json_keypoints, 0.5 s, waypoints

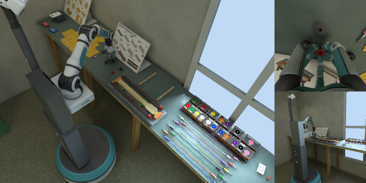R 625 303 34, 0 0 -100, 67 74 0, 23, tips 0 -19 146, 18 -6 146, 12 17 145, -11 15 145, -17 -6 145. Base. Camera -278 -961 1446, 45 43 -78, 73 -69 3
{"arm": {"points": [625.3, 303.6, 153.8, 610.9, 287.4, 33.9, 639.8, 319.0, 33.7], "thumb": [0.0, -18.6, 145.5], "index": [18.1, -5.9, 145.5], "middle": [11.7, 16.8, 145.0], "ring": [-11.3, 15.5, 145.3], "little": [-17.3, -5.9, 144.6]}, "base": [0.0, 0.0, 0.000]}

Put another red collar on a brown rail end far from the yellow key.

{"arm": {"points": [613.2, 256.9, 249.6, 601.6, 249.2, 129.6, 624.9, 264.3, 129.6], "thumb": [0.0, -13.1, 143.0], "index": [11.1, -4.0, 142.0], "middle": [8.1, 9.8, 142.0], "ring": [-6.3, 9.9, 141.8], "little": [-12.8, -3.9, 142.0]}, "base": [0.0, -0.2, 0.000]}
